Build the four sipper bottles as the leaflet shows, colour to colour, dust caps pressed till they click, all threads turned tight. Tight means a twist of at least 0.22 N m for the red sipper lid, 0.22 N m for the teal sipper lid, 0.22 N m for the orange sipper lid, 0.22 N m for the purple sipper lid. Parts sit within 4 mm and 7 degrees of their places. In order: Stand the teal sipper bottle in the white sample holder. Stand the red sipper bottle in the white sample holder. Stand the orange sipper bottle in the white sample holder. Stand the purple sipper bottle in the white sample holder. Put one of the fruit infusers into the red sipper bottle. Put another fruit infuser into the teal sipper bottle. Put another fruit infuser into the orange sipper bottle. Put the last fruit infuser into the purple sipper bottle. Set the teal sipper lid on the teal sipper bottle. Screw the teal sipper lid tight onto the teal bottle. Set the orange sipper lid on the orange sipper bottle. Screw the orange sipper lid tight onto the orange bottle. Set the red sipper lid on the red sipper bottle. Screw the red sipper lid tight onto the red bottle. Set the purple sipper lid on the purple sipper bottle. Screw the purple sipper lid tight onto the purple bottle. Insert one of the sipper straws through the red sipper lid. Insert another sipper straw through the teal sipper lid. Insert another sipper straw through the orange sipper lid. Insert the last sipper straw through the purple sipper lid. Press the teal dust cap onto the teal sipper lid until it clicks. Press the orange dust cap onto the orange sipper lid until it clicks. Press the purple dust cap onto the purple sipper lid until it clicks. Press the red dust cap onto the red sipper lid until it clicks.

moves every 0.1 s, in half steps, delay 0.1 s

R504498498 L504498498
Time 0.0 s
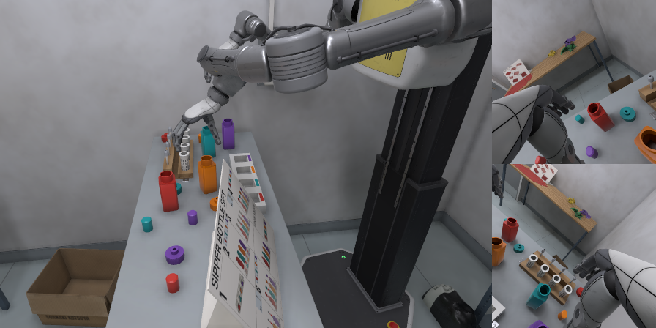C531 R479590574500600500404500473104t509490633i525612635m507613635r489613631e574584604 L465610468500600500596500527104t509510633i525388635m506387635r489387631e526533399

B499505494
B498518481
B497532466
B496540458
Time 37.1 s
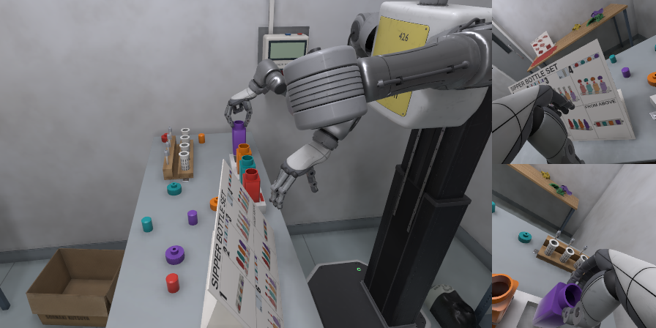C531 R496629542499600498401499511033t514525634i526575636m506575635r489547560e593620572 L534623420500600500589500546104t509510633i525388635m506387635r489387631e530534360

R508508487t501522494
Rt501522494
R502498500t501522494
Rt501522494
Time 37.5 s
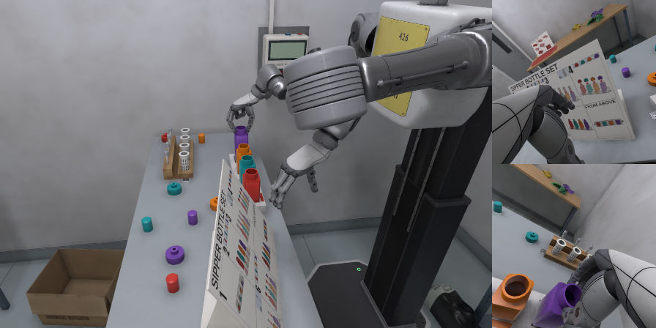C531 R497631539500600498401500511034t514525634i526575636m506575635r489547560e594620571 L534623420500600500589500546104t509510633i525388635m506387635r489387631e530534360

Rt501522494
Rt501522494
R500500502t501522494
R499504504t500522494
R498508502t500522494
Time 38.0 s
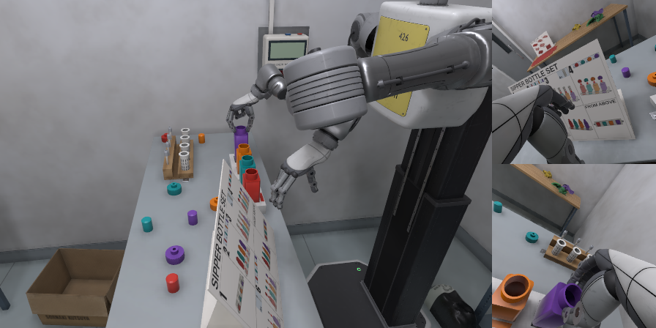C531 R497631540500600498401500510034t514525634i526575636m506575635r489547560e594620571 L534623420500600500589500546104t509510633i525388635m506387635r489387631e530534360

R500510500t500522494
R504510499t500522494
R504508497t500522494
R504508497500500502500t500522494
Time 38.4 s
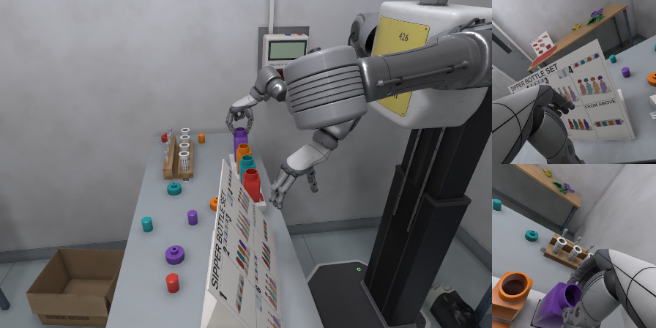C531 R497634540500600498401500510034t514525634i526575636m506575635r489547560e595621571 L534623420500600500589500546104t509510633i525388635m506387635r489387631e530534360

R504508497t500522494
R504510497502500502500t500522494m501489496
R504510497t500522494
R504508497t500522494
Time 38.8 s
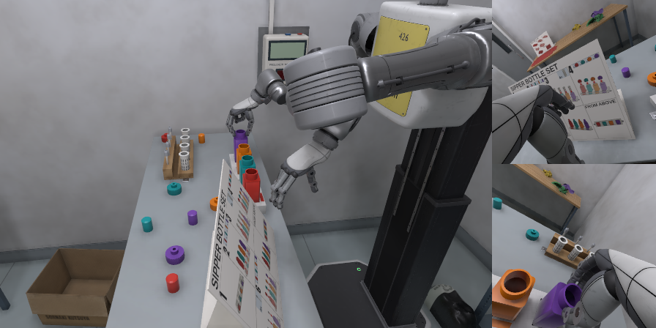C531 R497636540499600498401499510034t514525634i526575636m507575635r489547560e597621570 L534623420500600500589500546104t509510633i525388635m506387635r489387631e530534360

R502508498t500522494
R502510498t500522494
R502510498t500522494
R502508500t500516497i499491498m499492498
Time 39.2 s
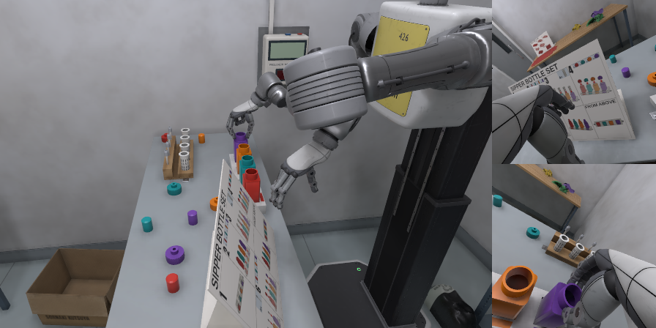C531 R497639539499600499401499510034t514525634i526575636m507575635r489547560e598622569 L534623420500600500589500546104t509510633i525388635m506387635r489387631e530534360

R504502499t500505499i500497499m500498499
R504496499502500500500t500499500i500501500m500501500
hold
Ri499501500m500501500
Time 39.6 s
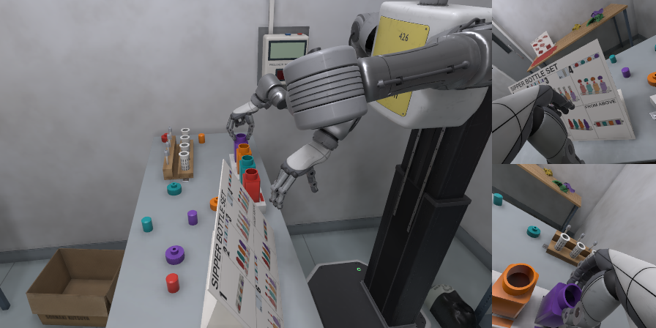C531 R497639539499600499401499510037t514523634i527576636m507576635r489547560e598622569 L534623420500600500589500546104t509510633i525388635m506387635r489387631e530534360

Rt500499500i500501500m500501500
Rt500497500i500504500m500503500
Rt499494500i500508500m500507500r500498503
Rt499495500i499506500m500506500r500497507
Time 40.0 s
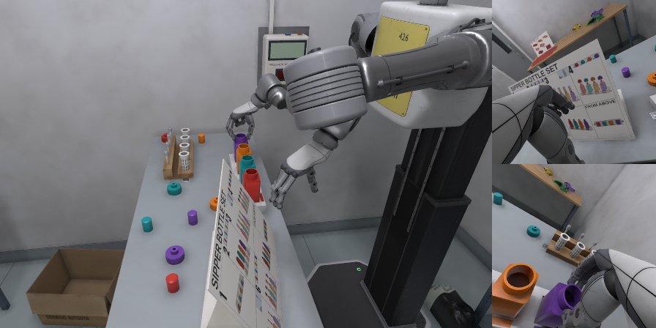C531 R497639539499600499401499510041t514521634i526579636m507579636r489547561e598622569 L534623420500600500589500546104t509510633i525388635m506387635r489387631e530534360

Rt500498500r500497507
Rr500499506
R500484498500496500500t500499500i500501500m500501500r500500504
R493460497500488500500r500500503
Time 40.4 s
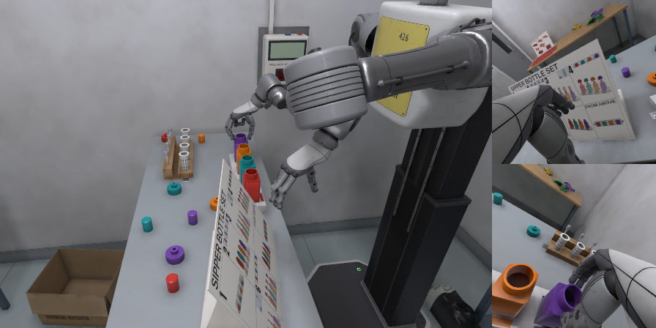C531 R497639539499600499400499510049t513518634i525584636m507584636r489543569e597621570 L534623420500600500589500546104t509510633i525388635m506387635r489387631e530534360

R468454489500476500500r500500502
R430468479500464500500
R400490472500454500500
R390508470500446500500
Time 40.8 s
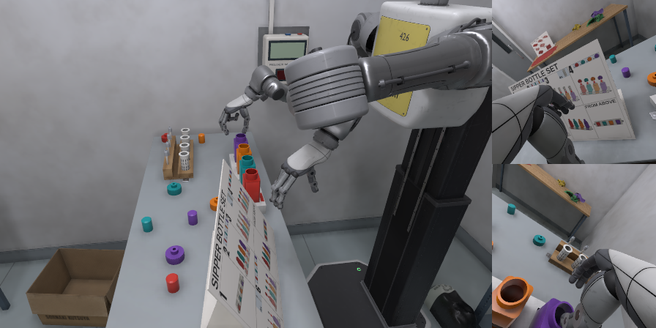C531 R486632536500600500401499488051t513517634i525584636m507585636r489543571e581615575 L534623420500600500589500546104t509510633i525388635m506387635r489387631e530534360

R389518468500442500500
R392522469498442502500
R393522469498444502500e393454481
R392520469498448502500
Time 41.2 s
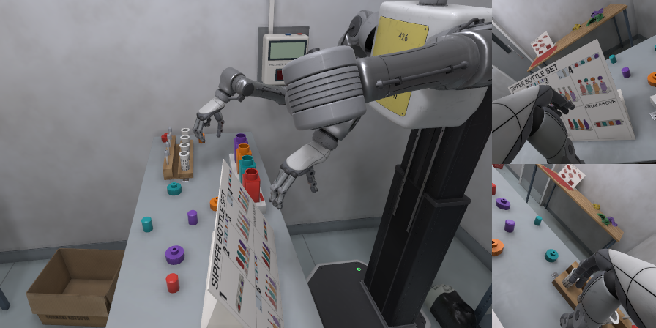C531 R462637530501600500415501448052t513517634i525585636m507585636r489544571e557605576 L533623420500600500589500546104t509510633i525388635m506387635r489387631e530535360

R404518471498460502500
R425514478499474504500
R455508485499486504500
R485500492
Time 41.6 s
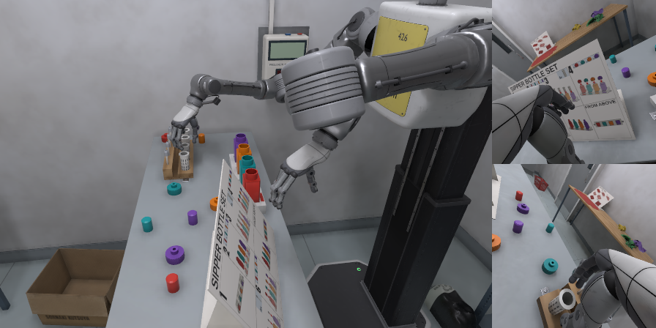C531 R442641524501600500432500427052t513517634i525585636m507585636r489544571e541597568 L533623420500600500589500546104t509510633i525388635m506387635r489387631e530535360

R502498498500500502500
hold
hold
hold
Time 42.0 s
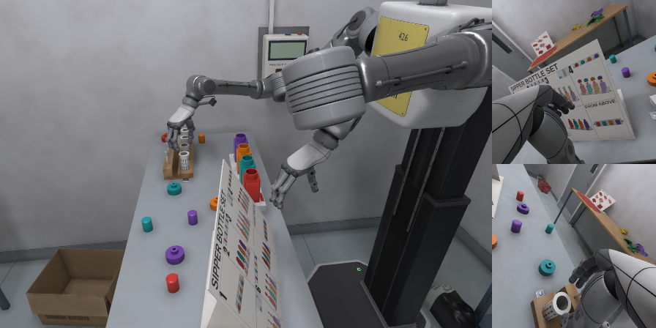C531 R441641524500600500432500426052t513517634i525585636m507585636r489544571e541597568 L534623420500600500589500546104t509510633i525388635m506387635r489387631e530535360

hold
R502500498
hold
R502498498
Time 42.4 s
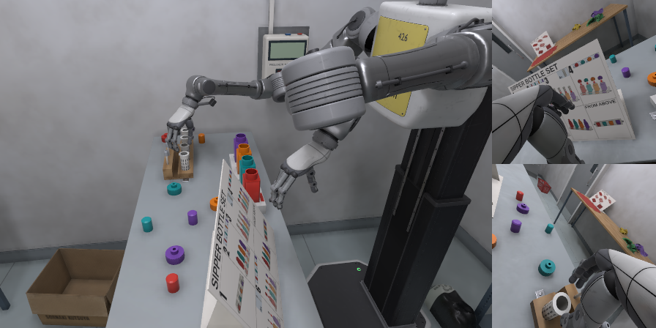C531 R441641524500600500432500426052t513517634i525585636m507585636r489544571e541597568 L534623420500600500589500546104t509510633i525388635m506387635r489387631e530535360

hold
hold
R504520499
R504542499
R502548498
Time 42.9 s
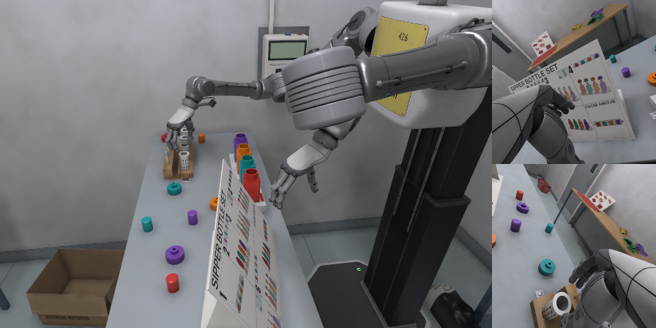C531 R441645524500600500432500426052t513517634i525585636m507585636r489544571e541598566 L534623420500600500589500546104t509510633i525388635m506387635r489387631e530535360

R502542500t500502500i500498500m500498500
R504526499t501505500i500495500m500494500
R504510499t501505500i500495500
Rt501505500i500494500m500494500
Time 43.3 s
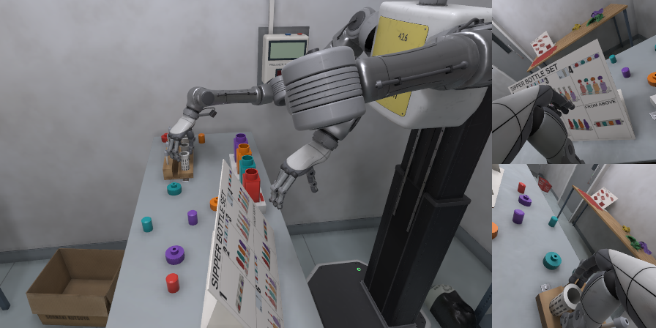C531 R441652524500600500432500426045t513520634i525581636m507581636r489544571e542600565 L533623420500600500589500546104t509510633i525388635m506387635r489387631e530535360

Rt501504500i500494500m500494500
Rt501504500i500494500m500494500
Rt501504500i500494500m500494500
Rt501504500i500494500m500494500
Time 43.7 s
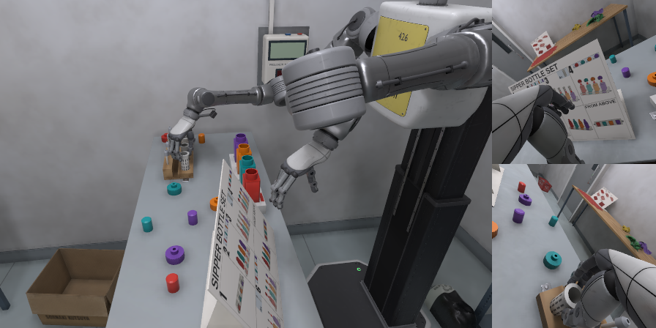C531 R441653524500600500432500426033t514525634i525574636m507574636r489544571e542600565 L534623420500600500589500546104t509510633i525388635m506387635r489387631e530535360

Rt501504500i500494500m500494500
R504496499t500499500i500494500m500499500
Rt500503500i500498500m500498499
Rt501509498i499497499m499496498r500500499
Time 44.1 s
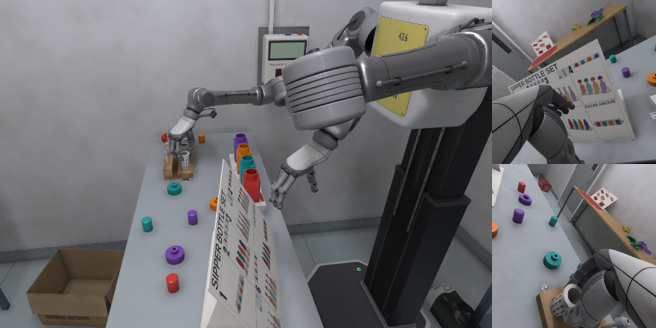C531 R441652524500600500432500426029t514525634i526569636m507570636r489544571e542600565 L534623420500600500589500546104t509510633i525388635m506387635r489387631e530535360

R502496500t502515497i499496498m499493498r500500497
Rt501512497m500495498
Rt501511498i499493498m500493498r500500497
R504484499t501511498r500500497
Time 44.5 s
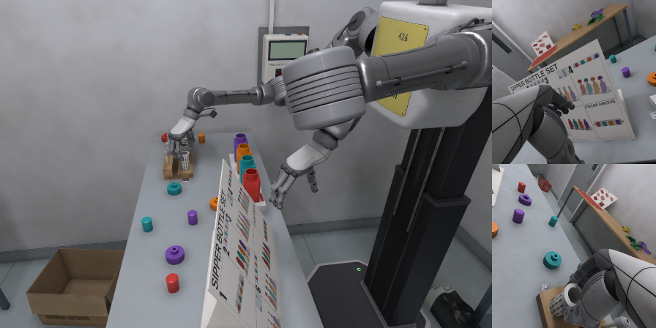C531 R441652524500600500432500427026t515528634i526570636m507570636r489544568e542600565 L534623420500600500589500546104t509510633i525388635m506387635r489387631e530535360

R504460499t501511498r500500497
R504444499t501512497r500500497
R502440498t501512497r500501497
R502454498t501513497i499493498m500493497r500501497
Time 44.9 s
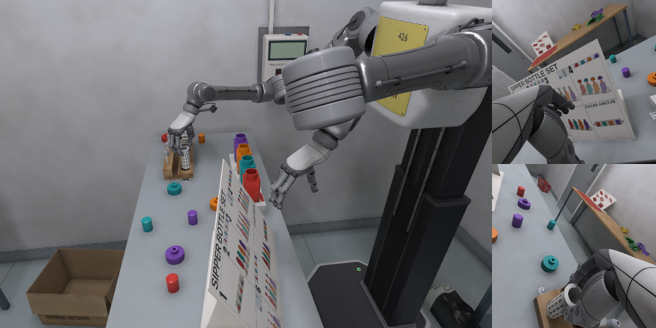C531 R441644524499600500432500427025t515528634i526569636m507569636r489544565e541597568 L534623420500600500589500546104t509510633i525388635m506387635r489387631e530535360

R502478498t501514497i499492498m500492497r500501497
Rt501514497
Rt501514497r500501498
Rt501514497
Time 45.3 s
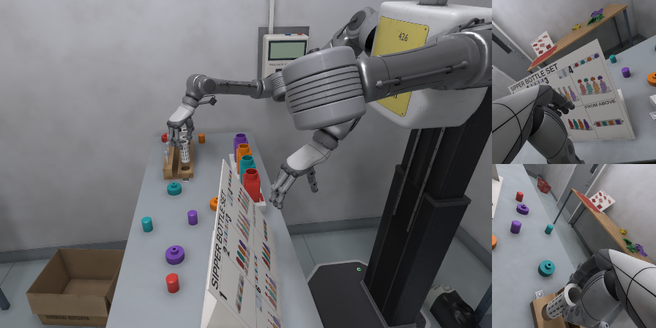C531 R441640524500600500432500427025t515528634i526569636m507569636r489545561e541596568 L534623420500600500589500546104t509510633i525388635m506387635r489387631e530535360

R509486494500498500500t501515497r500502499
R522466484500496500500t501515497
R543454466500494500500t501515497
R568454446500492500500t501515497
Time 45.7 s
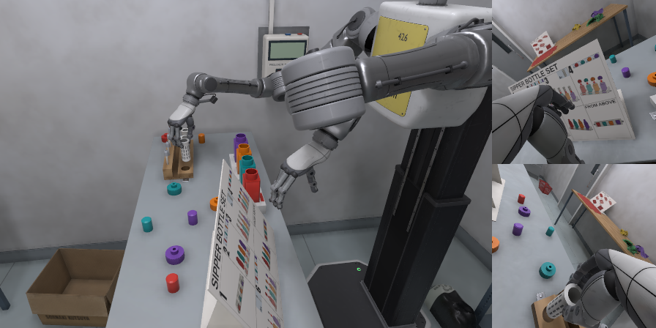C531 R444635522500600500434500425025t515528634i526569636m507569636r489547560e542597570 L533623420500600500589500546104t509510633i525388635m506387635r489387631e530535360

R584458431500488500500t501515496
R589464426498486500500t501515496
R591468426498486498500t501515496
R593470426498484498500t500514497
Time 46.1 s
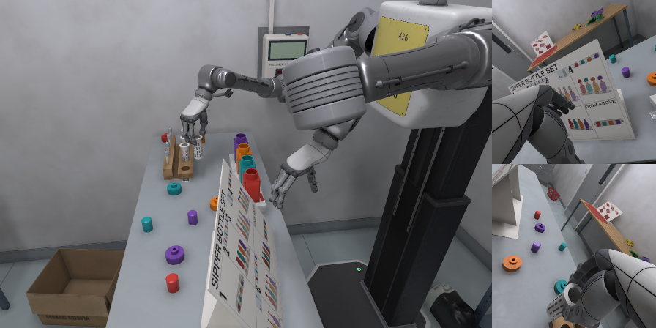C531 R462627507498600500440499420025t515528634i526569636m507569636r489547560e549601572 L534623420500600500589500546104t509510633i525388635m506387635r489387631e530535360

R593468426498482500500t500514497e514520488
R593468426498484500500t500514497
R591468426498484498500t500515496
R591470426498484498500t500515496
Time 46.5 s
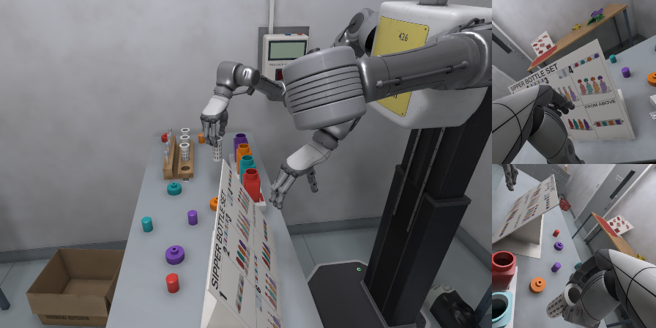C531 R482620492497600498450497413025t515528634i526569636m507569636r489547560e552605570 L534623420500600500589500546104t509510633i525388635m506387635r489387631e530535360

R591470426500486498500t500515496
R591474426500486498500t500514497
R579486436498490498500t500514497
R557506454498494498500t500514497
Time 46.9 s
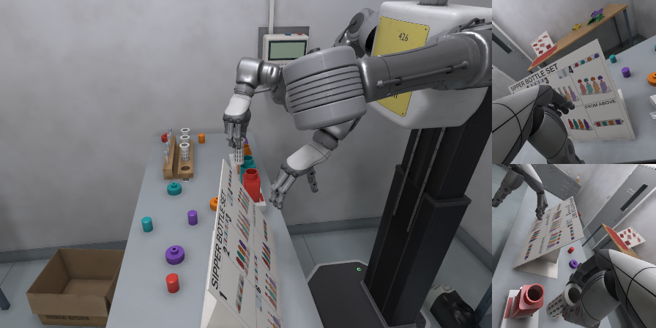C531 R501614476497600498459497409025t515528634i526569636m507569636r489547560e552608564 L534623420500600500589500546104t509510633i525388635m506387635r489387631e530535360

R534514472500496498500t500515496e513520478
R516508489t500515496e506510487
Rt500515496
Rt500514497
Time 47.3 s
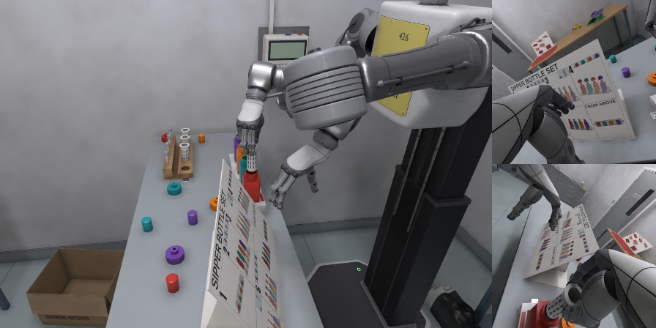C531 R507617471498600497461497408025t515528634i526569636m507569636r489547560e553611561 L534623420500600500589500546104t509510633i525388635m506387635r489387631e530535360

Rt500514497
Rt500514497
Rt500515496i498492497
R500500500t500515496
Rt500515496
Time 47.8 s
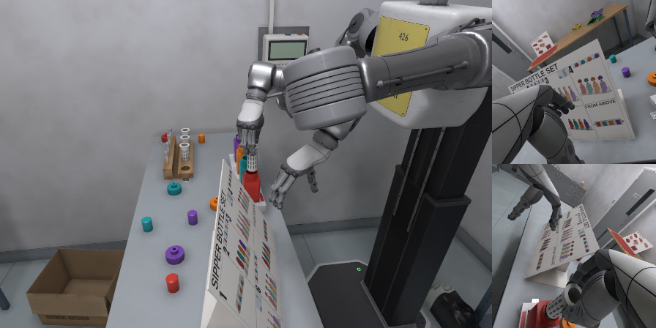C531 R507617471498600497461497408025t515528634i526569635m507569636r489547560e553611561 L534623420500600500589500546104t509510633i525388635m506387635r489387631e530535360

Rt500514497
Rt500514497
Rt500514497i499492498
R504498499500500502500t500515496
R504502499501500504500t500515496
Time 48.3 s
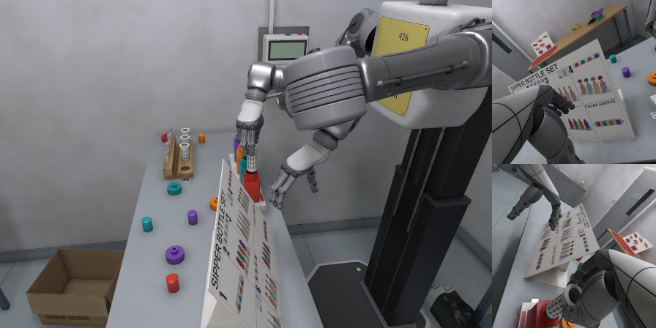C531 R506617471498600497461497408025t515528634i525569635m507569636r489547560e553611561 L534623420500600500589500546104t509510633i525388635m506387635r489387631e530535360

R502506500501500504500t500515496
R502510500t500514497
R502516500t500514497
R502532500t500514497
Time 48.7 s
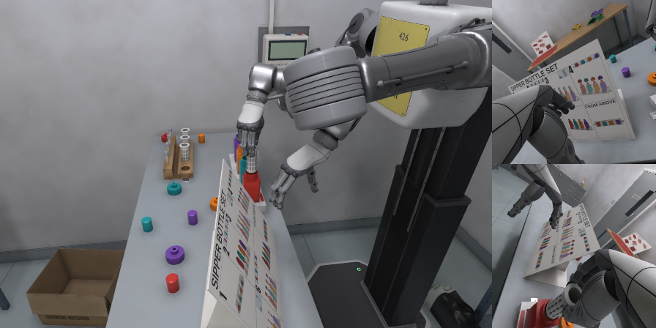C531 R506619471496600498461496408025t515528634i526569635m507569636r489547560e555612561 L534623420500600500589500546104t509510633i525388635m506387635r489387631e530535360

R504546499t500515497
R504556499t500515496
R502558500t500515496
R502546500500500502500t500515496
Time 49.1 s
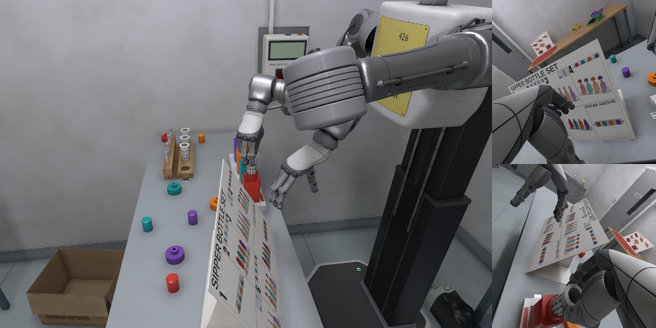C531 R507630471497600498462497408025t515528634i526569635m507569636r489547560e561615562 L534623420500600500589500546104t509510633i525388635m506387635r489387631e530535360

R502530500t500511498i499494499m500494498
R502512500t500504499i500498499m500498499
R502504502t500499500i500501500m500501500
R502506502
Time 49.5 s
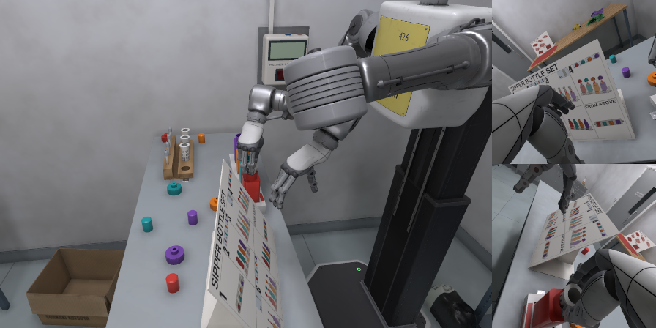C531 R507635471496600498462496408026t515526634i526569635m507569635r489547560e564616562 L534623420500600500589500546104t509510633i525388635m506387635r489387631e530534360

Ri500501500m500502501
R502508500t500500499i500502500m500502501
Rt500498500i500504500m500505501
R502508502t499495500i500510500m500512502r500499503
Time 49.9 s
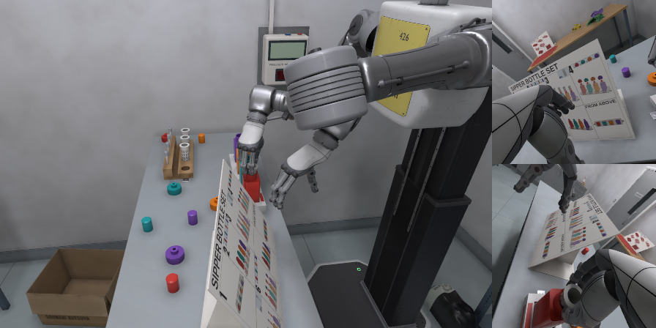C531 R506635471495600497462496408029t514525634i526570635m507569634r489547560e564616562 L534623420500600500589500546104t509510633i525388635m506387635r489387631e530535360

R502508502t498490500i500512500m500518502r500497506
Rt498490500m500520502r500497507
Rt499496500i500504500m500519502r500498507
Rt500502500m500516503r500499505
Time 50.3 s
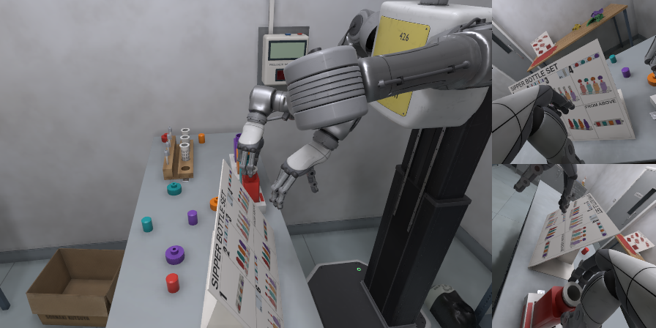C531 R506635471495600497462495408050t513515634i526583635m507580633r489544567e564616562 L534623420500600500589500546104t509510633i525388635m506387635r489387631e530535360

Rm500508502
Rm500494500r500500502 L502498500
Rm500491500
Rt500499500i500502500m500494500
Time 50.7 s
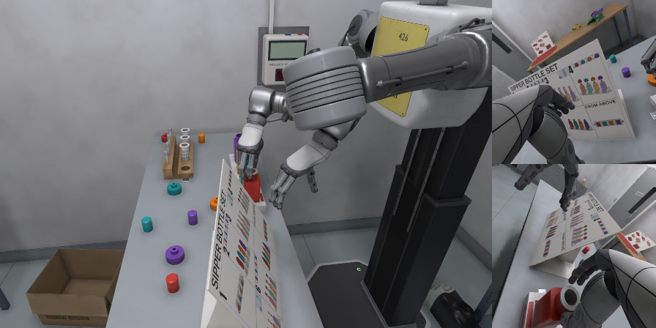C531 R506636471496600498462496408051t513518634i526583635m507589636r489543571e564616562 L533623420500600500589500546104t509510633i525388635m506387635r489387631e530534360

R495486505m500498500
R482470513
R456474530e465476512
R425490547502500498500e463470518
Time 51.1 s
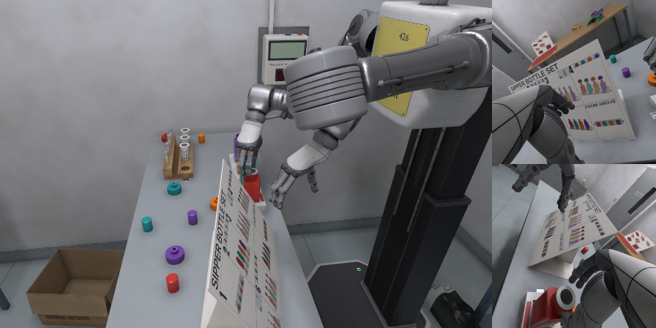C531 R503633473496600498462496408051t513517634i526585635m507585636r489543571e560613564 L534623420500600500589500546104t509510633i525388635m506387635r489387631e530535360

R407502560
R401506565
R406508568500500500500
R411508572
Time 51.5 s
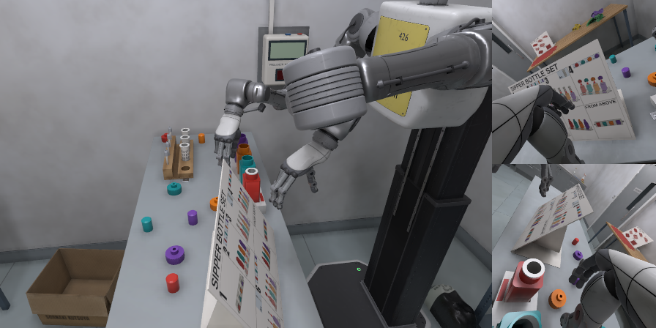C531 R483634486497600499462498408051t513517634i526585635m507585636r489543571e552605569 L533623420500600500589500546104t509510633i525388635m506387635r489387631e530534360

R415508577500500500500
R420508582502500500500
R423508588
R428510591e470472505
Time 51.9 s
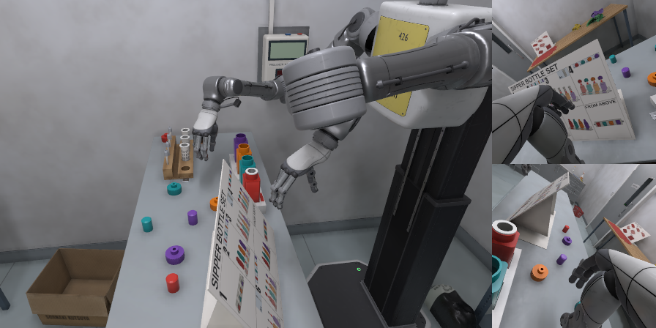C531 R464636504499600499462499407051t513517634i526585635m507585636r489543571e545596574 L533623420500600500589500546104t509510633i525388635m506387635r489387631e530535360

R435508594502502500500e470472501
R439508595
R441508597502500500500
R443508599
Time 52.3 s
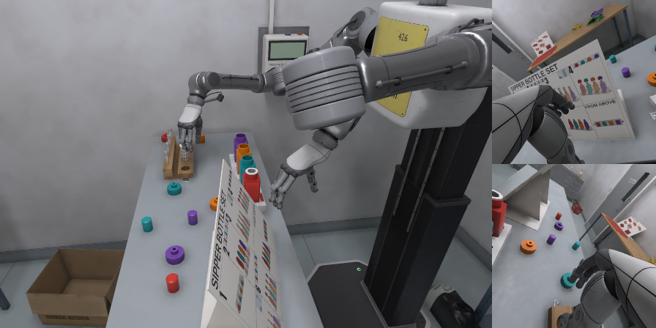C531 R449639525500600499462499408051t513517634i526585635m507585636r489543571e539590574 L533623420500600500589500546104t509510633i525388635m506387635r489387631e530535360

R453506585
R466504564
R482500537
R494498513
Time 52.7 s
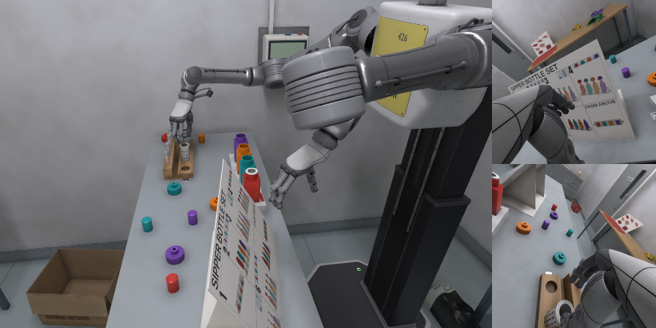C531 R439641542500600499462499407051t513517634i526585635m507585636r489543571e532584572 L533623420500600500589500546104t509510633i525388635m506387635r489387631e530535360

hold
hold
hold
hold
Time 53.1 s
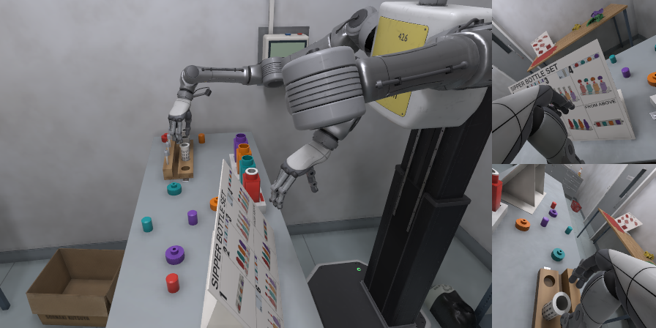C531 R439641543500600500462500408051t513517634i526585635m507585636r489543571e532583572 L533623420500600500589500546104t509510633i525388635m506387635r489387631e530535360

hold
R504496497
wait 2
R504500497
R504520497
R504540497
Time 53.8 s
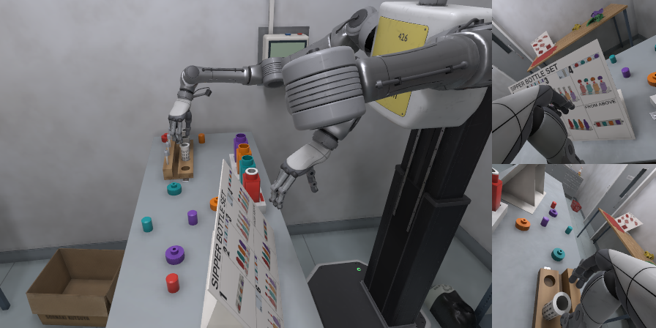C531 R439643543500600500462500408051t513517634i526585635m507585636r489543571e532584571 L534623420500600500589500546104t509510633i525388635m506387635r489387631e530535360

R504548497
R504542497t500501500i500498500m500498500
R504524499t501505500i500495500m500495500
R504508497m500495500
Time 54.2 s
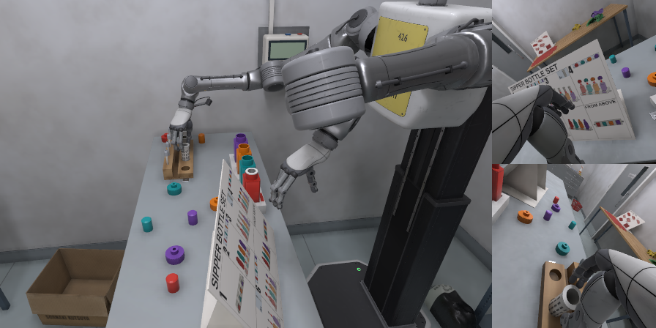C531 R439652543500600500462500408048t513518634i526583635m507583636r489543571e531586568 L533623420500600500589500546104t509510633i525388635m506387635r489387631e530535360

Ri500495500m500495500
Rt501504500i500495500m500495500
Ri500495500m500495500
Rt501503500i500495500m500495500
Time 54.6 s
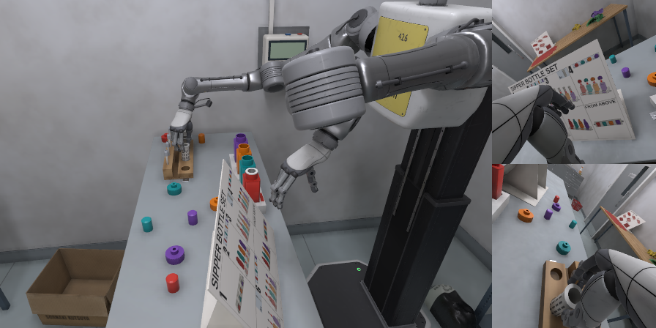C531 R439652542500600500462500408036t514524634i526576635m507576636r489543571e531587568 L534623420500600500589500546104t509510633i525388635m506387635r489387631e530535360

Rt501503500i500495500m500494500
Rt501503500i500495500m500494500
Rt501504500i500495500m500494500
Rt500499500i500495500m500494500
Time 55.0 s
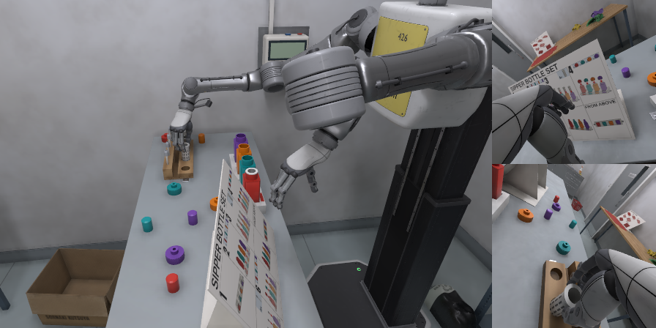C531 R439652542500600500462500408028t515526634i526571636m507570636r489543571e531587568 L533623420500600500589500546104t509510633i525388635m506387635r489387631e530535360

Rt500502500i499499500m500498499
R504494499t501508499i499497499m500497498r500500499
R504474499t501515497i499496498m500496497r500500497
R502450500t501516496i499494498m500494497
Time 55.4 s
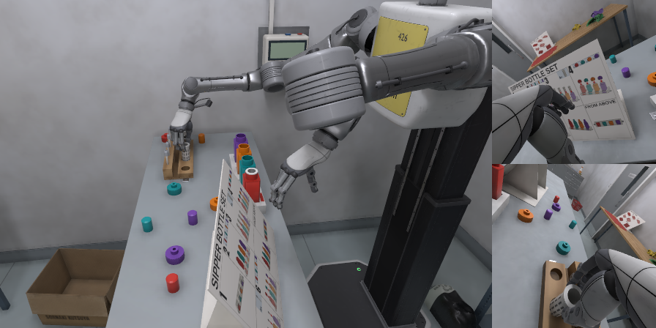C531 R439650543500600500462500408026t515527634i526570636m507569635r489543570e532586569 L533623420500600500589500546104t509510633i525388635m506387635r489387631e530535360

R504440499t501515496i499492498m500492497r500500497
R504444497t501513497i499491498r500500497
R504464497t501513497r500500497
Rt501513497r500500497
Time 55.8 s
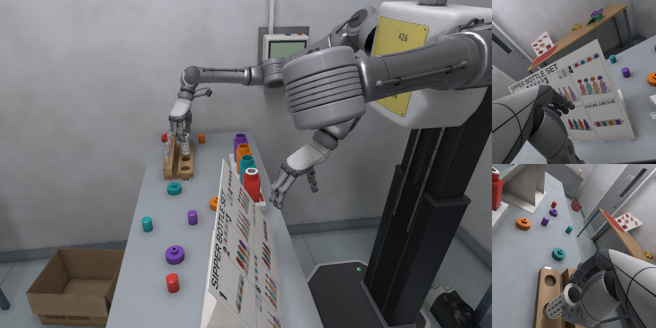C531 R439640543499600500462500408025t515528634i526570636m507569635r489543566e533584573 L534623420500600500589500546104t509510633i525388635m506387635r489387631e530535360

Rt501513497r500501497
Rt501513497r500501497
R504494497t501513497r500501497
R513478490t501513497
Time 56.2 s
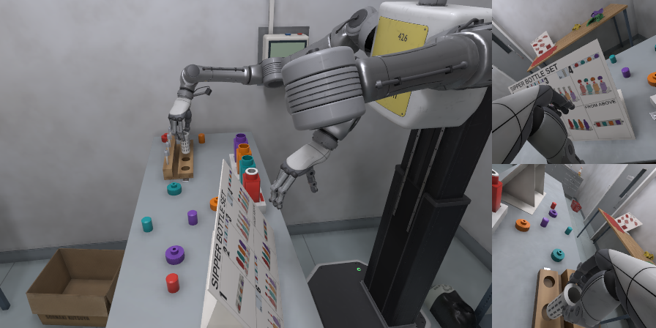C531 R439640542500600500462500408025t515528634i526570636m507569635r489544562e533584573 L533623420500600500589500546104t509510633i525388635m506387635r489387631e530535360

R527460479500498500500t501513497r500501498
R552452461498494500500t501513497
R576456445498492498500t501513497r500502499
R588460435498490498500t501513497
